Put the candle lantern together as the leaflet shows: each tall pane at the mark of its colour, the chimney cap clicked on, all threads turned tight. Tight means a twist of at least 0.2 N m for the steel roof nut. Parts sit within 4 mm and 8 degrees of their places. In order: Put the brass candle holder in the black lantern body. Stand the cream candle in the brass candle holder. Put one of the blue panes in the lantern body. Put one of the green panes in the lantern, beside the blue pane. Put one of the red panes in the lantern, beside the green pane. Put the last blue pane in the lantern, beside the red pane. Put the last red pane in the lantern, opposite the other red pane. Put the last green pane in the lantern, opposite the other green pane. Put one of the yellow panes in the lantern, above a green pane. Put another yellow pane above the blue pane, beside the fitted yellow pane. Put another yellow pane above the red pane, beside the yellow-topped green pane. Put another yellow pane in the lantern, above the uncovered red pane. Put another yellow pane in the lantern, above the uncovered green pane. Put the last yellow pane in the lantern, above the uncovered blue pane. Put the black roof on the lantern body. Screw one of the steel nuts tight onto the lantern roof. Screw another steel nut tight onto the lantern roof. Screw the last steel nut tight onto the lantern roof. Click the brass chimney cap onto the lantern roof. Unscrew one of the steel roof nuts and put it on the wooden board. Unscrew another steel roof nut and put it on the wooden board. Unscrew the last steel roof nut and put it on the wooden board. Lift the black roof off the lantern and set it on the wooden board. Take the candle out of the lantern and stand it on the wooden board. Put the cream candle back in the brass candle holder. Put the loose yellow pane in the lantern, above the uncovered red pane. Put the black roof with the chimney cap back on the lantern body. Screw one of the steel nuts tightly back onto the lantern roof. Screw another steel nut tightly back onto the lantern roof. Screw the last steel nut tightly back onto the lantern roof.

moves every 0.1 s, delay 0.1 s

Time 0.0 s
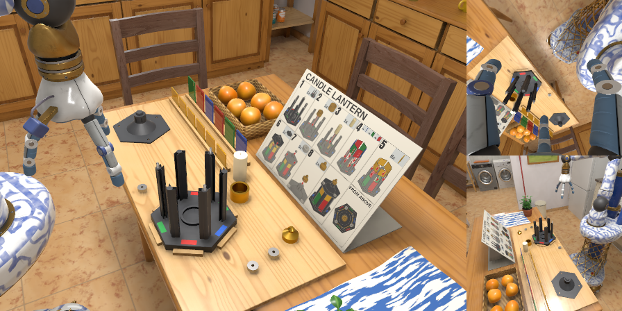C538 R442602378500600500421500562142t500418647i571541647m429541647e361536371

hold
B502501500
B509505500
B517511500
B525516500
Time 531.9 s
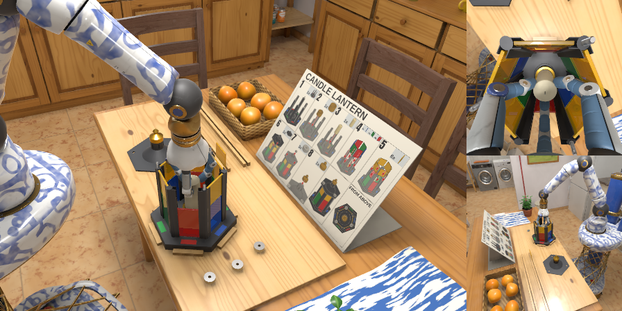C538 R480655424501598521584510446032t500477645i521512645m479513645e415545407

R500505500
R500505500
R500505500
R500505500
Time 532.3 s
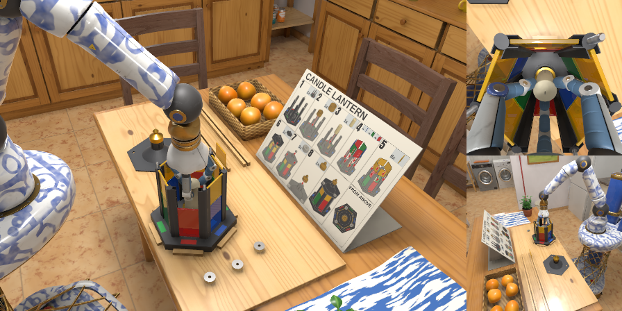C538 R480657424501598521584510446032t500477645i521512645m479513645e416545407

R500505500
R500505500
R500505500
R500505500
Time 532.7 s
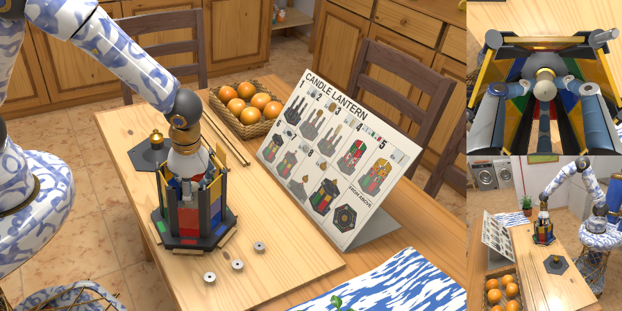C538 R480660424501598521584510446032t500477645i521512645m479513645e417546407

R500505500t500520491i472485484
R499505500
R499505500
R500499500
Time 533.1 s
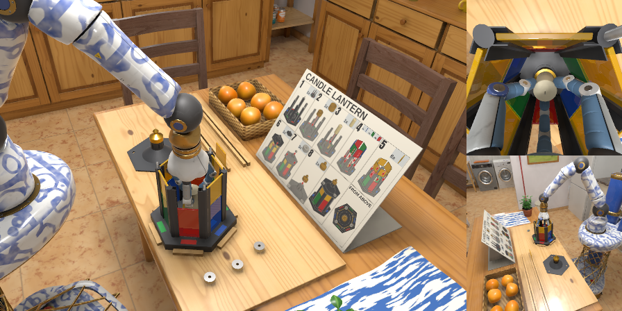C538 R480662424501598521584510446032t500477645i521513645m479513645e419547406

Ri473486484m527486484
R500500500
hold
hold
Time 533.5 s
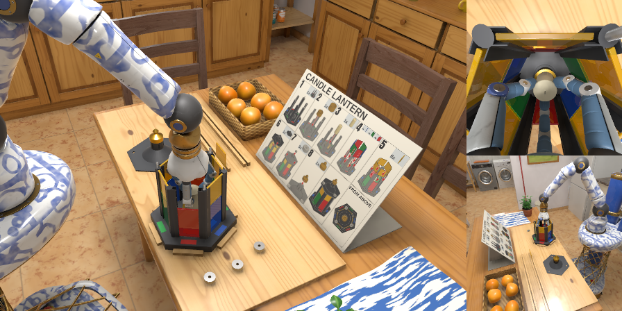C538 R480662424501598521584510446032t500477646i521513645m479513645e419547407

hold
Rt500519492i473487485m526487485
Rt500509496i486493494m514493494
Rt500499500i500499500m501500500
Ri501500500m499500500
Rt500499500i501501500m499501500
Rt500499500i501501500m499501500
Rm499501500
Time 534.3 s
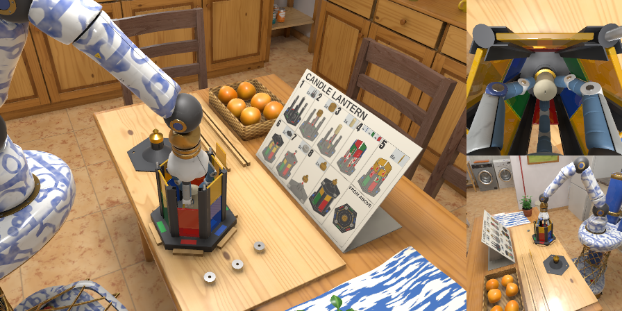C538 R480662424501598521584510446038t500474646i524514646m477514646e419547407

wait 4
R500499500
hold
R500495500
R500489500
R500477500
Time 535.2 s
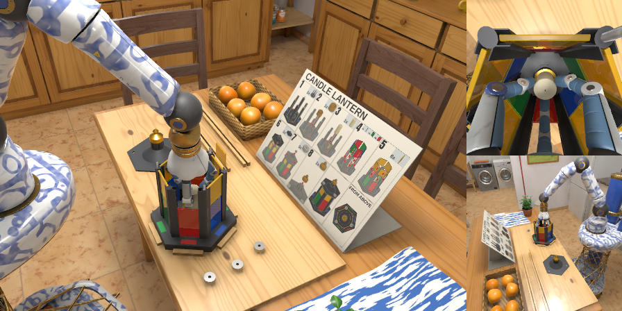C538 R480660424501598521584510446039t500474646i525514646m476515646e418547407

R501464500t500498500
R501455500t500497500m499500500
R500449500i501501500m498500500
R502450507500498500500
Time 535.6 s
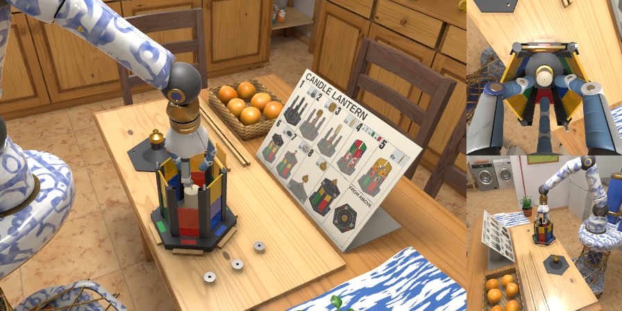C538 R480644424502598521584510446040t500472646i525514646m476515646e410542409

R506455517499496500500i501501501
R509472530499491500500t500499501m499500501
R512494542498483498500
R514509548497478497500t500504500i496497500m503498500
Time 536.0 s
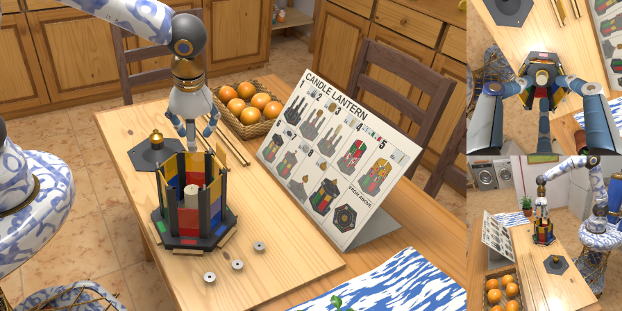C538 R482628433501598519589508455043t500471646i526515647m474515646e405540412

R513513548497477497500t500505500i495497500m505498500
R512516545497477497500t500505500i495497500m505497500
R511520543496476497500t500505500i495497500m504498500e526515512
R511524541496476497500t500501499i498499499m501499499
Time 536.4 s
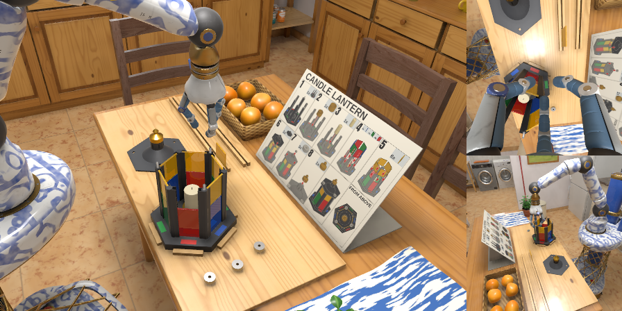C538 R487634454499599513599502489033t500475647i521512647m478513647e415544418

R510528538496476497500t500509497i489494495m510494495
R509531537496476498500t500502500i499499500m502499500
R509532536495477498500t500505498i493496497m507496497
R509533533495480498500t500511495i486492493m514492493
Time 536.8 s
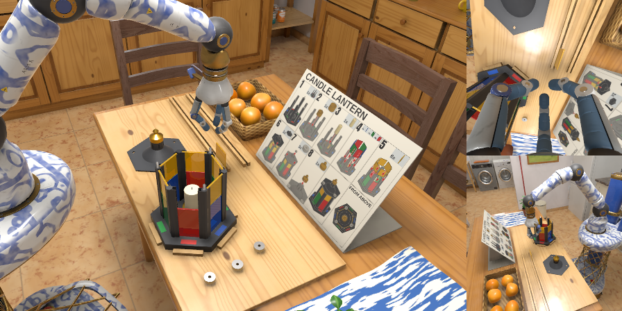C538 R491647471498600506597500526021t500481645i515509645m484509645e427554425

R507533530496484498500t500498501i503502501m498501501
R505529522498490498500m494503504
R503522511
R501512504500499499500
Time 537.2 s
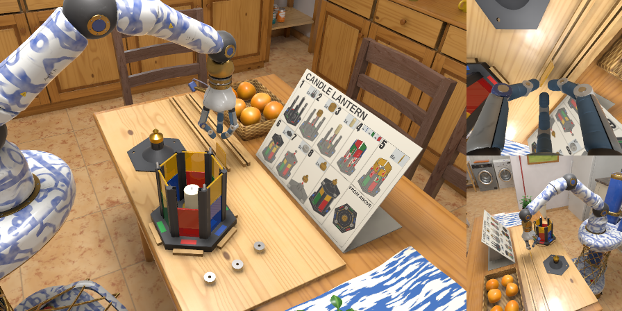C538 R494661482500600500589500545021t500481646i515509645m485509645e436564435

R500504501i502501501
hold
hold
hold
R500501499m501500500
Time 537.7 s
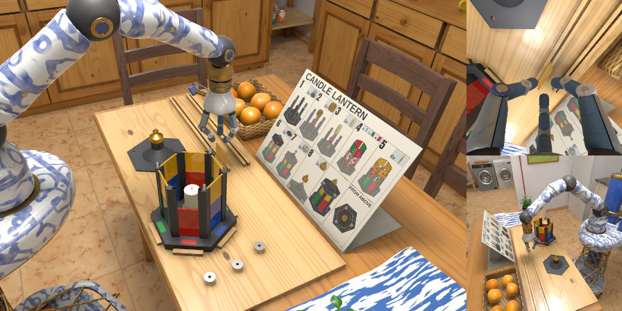C538 R494663483500600500589500545026t500479646i519511646m482510647e437566437

R501505499t500505500i496498500m505498500
R503510500
R504518500i496498500m505497500
R504524499t500505500i496498500m505497500
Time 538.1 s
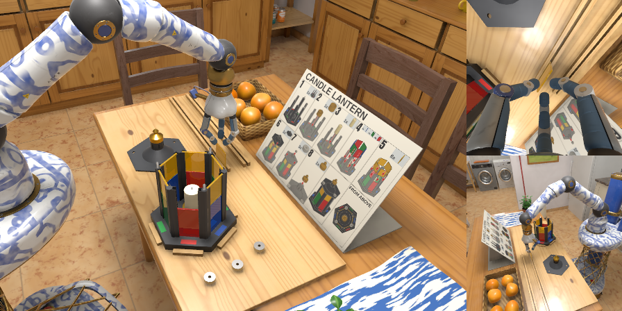C538 R495666483500600500589500545018t500483646i516509647m486509647e438567437

R503521499i496498500m505497500
R501514500t500505500i496497500m505497500
R500507500t500505500i496497500m505497500
Rt500501500i496497500m505497499
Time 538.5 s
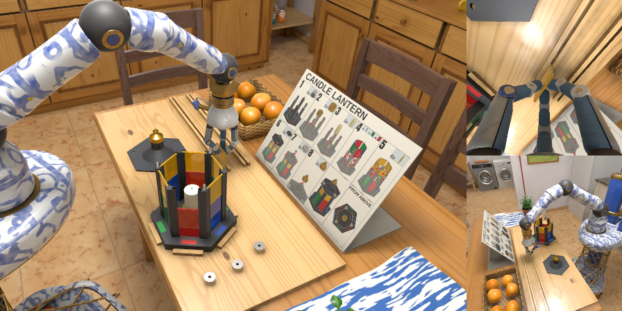C538 R496674483500600500589500545008t500488647i512507647m491506647e440572438

Rt500499500i495497500m501499499
Ri495497500
Ri495497499
Rt500507497i493496496m508495496
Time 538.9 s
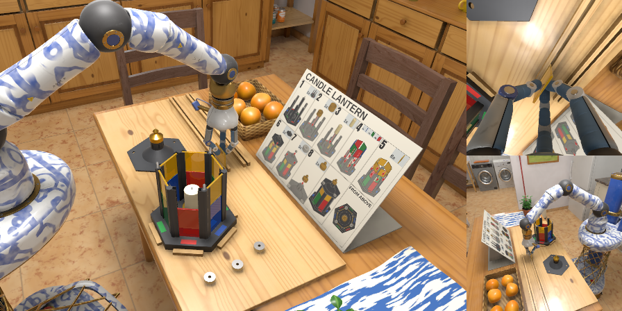C538 R496674482500600500589500545005t500487647i508505648m493505647e441572438

Rt500519490i481488485m521487485
Rt500528482i471482472m531481472
R500498500t500528480i468481468m532481468
R500493500t500528481m532481469
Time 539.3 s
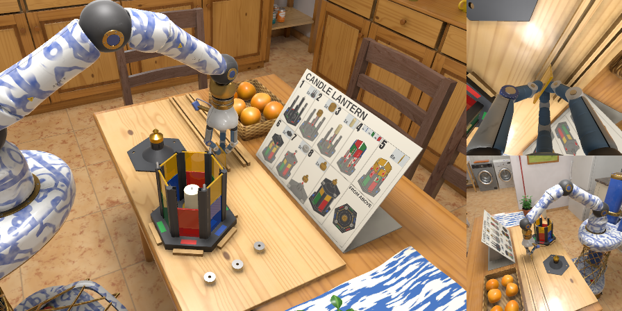C538 R496674482500600500589500545000t500489646i505503646m495503645e441572438

R500486500
R500474498t500527482
R499464495500502500500e491484490
R497458488500508500500m531481470
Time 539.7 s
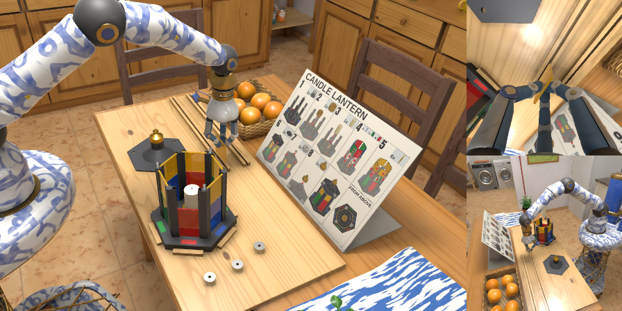C538 R496666482500600500589500545000t500490646i505503646m495504645e439569437

R496456481500515499500
R493457476500524498500
R492459472500531498500
R492461471501534498500
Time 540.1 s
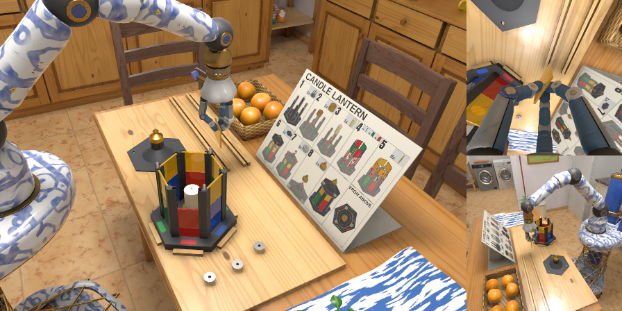C538 R494647473503600501598497518000t500490646i505503646m495504645e430557431

R492462471501535498500
R492462470501536498500
R492464468501536498500
R490471464502536498500
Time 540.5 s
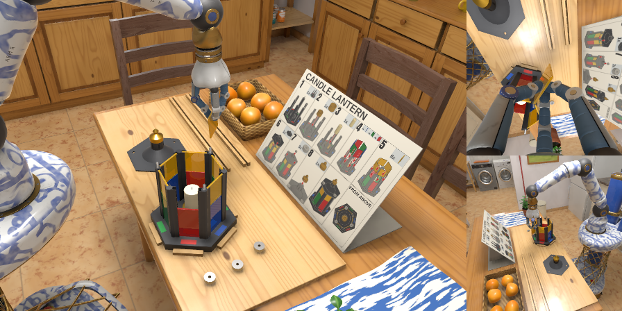C538 R490630460508600501593493465000t500490646i505503646m495504645e417547427

R489478460503535497500
R488487456503535497500
R487494454503535498500
R487497454503535498500
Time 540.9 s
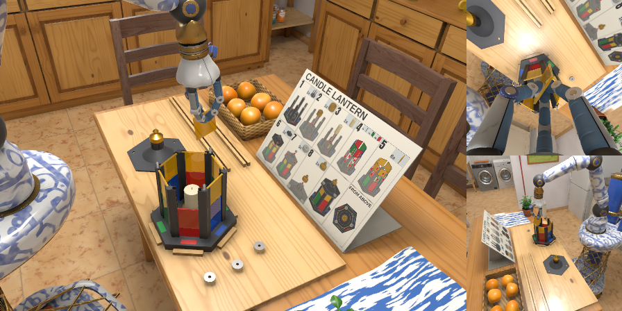C538 R486622441512599501561493421000t500490646i505503646m495504645e404540421

R487498453504534498500
R486498452504532498500
R487500453504530498500
R488506459503522498500
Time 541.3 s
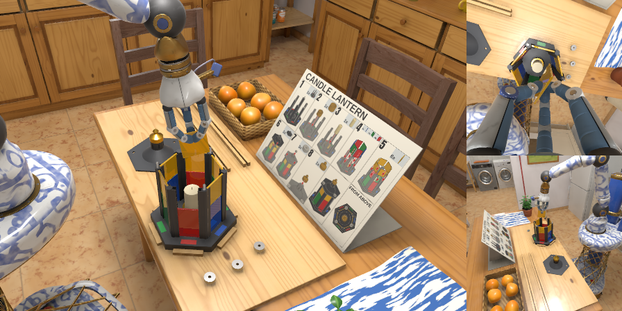C538 R480621420516599501514499401000t500490646i505503646m495504645e394536417

R490511466501513499500
R494513479500507500500
R498513491
R499508498
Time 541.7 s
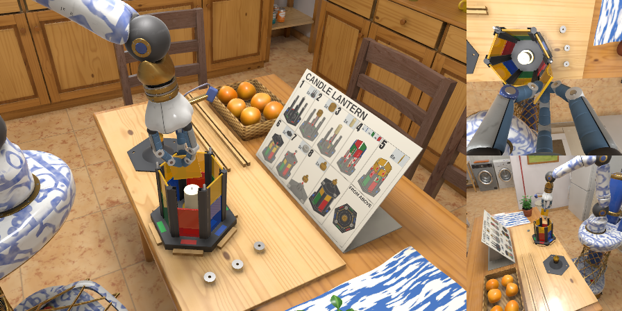C538 R477626407518598500495501400000t500490646i505503646m495504645e391535414

hold
hold
hold
hold
R500501500500501500500
